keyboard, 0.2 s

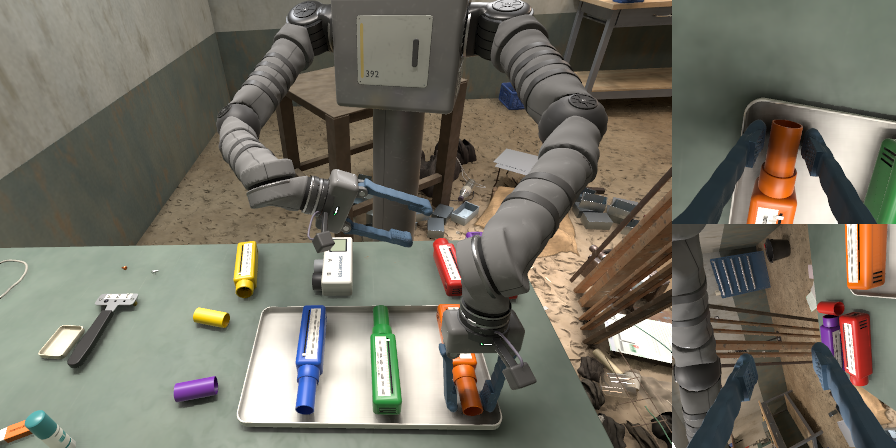R 110 402 526, 93 37 1, -37 93 3, 58. L 176 584 310, 0 99 -15, -100 0 2, 39. Camera 609, -3 60 80, 100 6 0

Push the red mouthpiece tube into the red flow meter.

R> d2 r1 w3 k4 q1 j1 L> r10
